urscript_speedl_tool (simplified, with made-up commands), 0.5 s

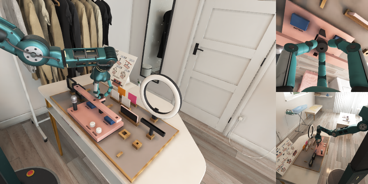R -156 428 665, 0 100 0, 71 0 -70, 29, tips 0 -21 152, 21 12 152, -19 11 152. Base. Camera 595, 6 51 86, 99 -11 0

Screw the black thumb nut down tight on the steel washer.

speedl(in_tool([-0.001, 0.000, 0.001, 0.00, -0.01, 1.81]), a=5)
rq_move(242)
set_thumb([0.000, 0.042, -0.024])
set_index([-0.058, -0.032, -0.035])
set_middle([0.051, -0.031, -0.037])
set_base([0.000, 0.000, 0.000])
